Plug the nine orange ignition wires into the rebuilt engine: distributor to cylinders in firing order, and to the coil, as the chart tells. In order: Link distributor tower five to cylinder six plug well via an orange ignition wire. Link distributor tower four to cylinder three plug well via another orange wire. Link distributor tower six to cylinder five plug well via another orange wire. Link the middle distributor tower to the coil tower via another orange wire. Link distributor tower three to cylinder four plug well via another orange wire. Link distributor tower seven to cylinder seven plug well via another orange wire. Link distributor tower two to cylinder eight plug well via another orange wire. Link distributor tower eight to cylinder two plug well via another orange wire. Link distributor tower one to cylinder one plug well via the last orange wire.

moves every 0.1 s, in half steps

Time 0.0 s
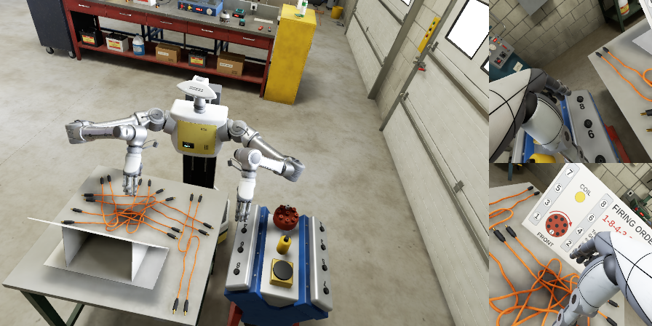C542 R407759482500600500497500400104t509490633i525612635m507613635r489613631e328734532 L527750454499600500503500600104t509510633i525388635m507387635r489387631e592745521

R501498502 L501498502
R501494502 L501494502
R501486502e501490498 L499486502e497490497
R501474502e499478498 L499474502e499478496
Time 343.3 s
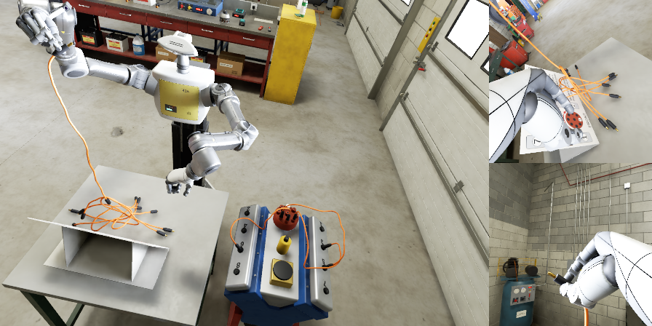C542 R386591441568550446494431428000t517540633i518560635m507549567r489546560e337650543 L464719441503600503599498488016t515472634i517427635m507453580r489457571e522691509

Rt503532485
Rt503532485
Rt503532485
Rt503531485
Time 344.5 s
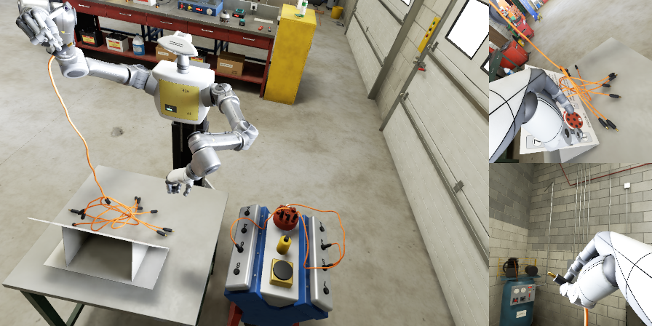C542 R386591441568550446494431428000t517540633i518560635m507549567r489546560e337650543 L464719441503600503599498488016t515472634i517427635m507453580r489457571e522691509

Rt503532485
Rt503531485
Rt503531485
Rt502531485
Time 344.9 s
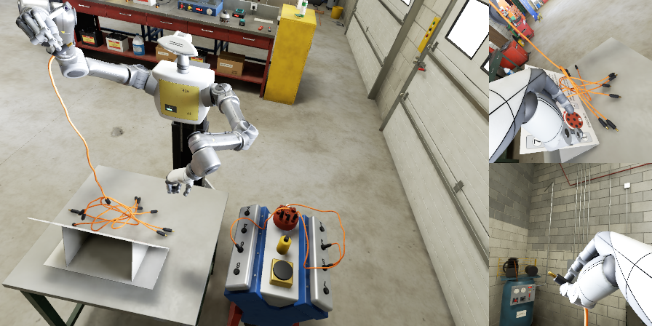C542 R386591441568550446494431428000t517540633i518560635m507549567r489546560e337650543 L464719441503600503599498488016t515472634i517427635m507453580r489457571e522691509

Rt502531485
Rt502531485
Rt502531485
Rt502531485
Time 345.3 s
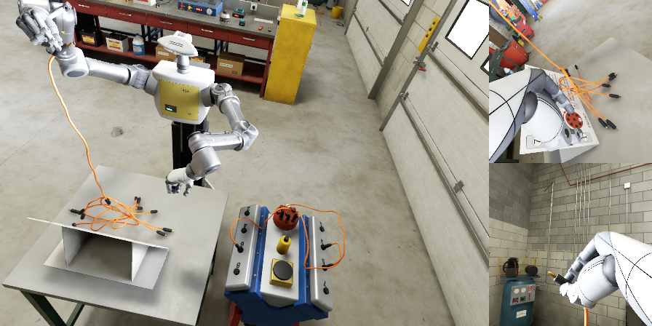C542 R386591441568550446494431428000t517540633i518560635m507549567r489546560e337650543 L464719441503600503599498488016t515472634i517427635m507453580r489457571e522691509

Rt502531485
Rt502531485
Rt502531485
Rt502531485
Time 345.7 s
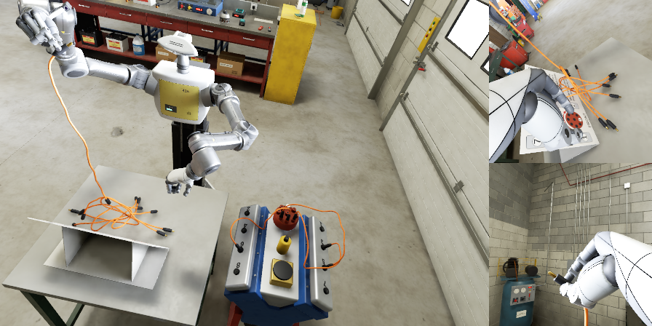C542 R386591441568550446494431428000t517540633i518560635m507549567r489546560e337650543 L464719441503600503599498488016t515472634i517427635m507453580r489457571e522691509

Rt502531485
Rt502531485
Rt502531485
Rt502531485
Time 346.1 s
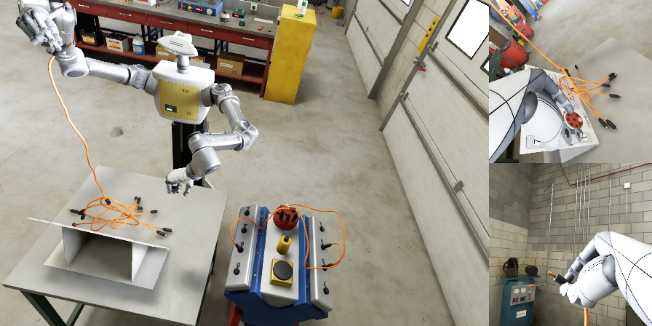C542 R386591441568550446494431428000t517540633i518560635m507549567r489546560e337650543 L464719441503600503599498488016t515472634i517427635m507453580r489457571e522691509

Rt502531485
Rt502531485
Rt502531485
Rt502531485
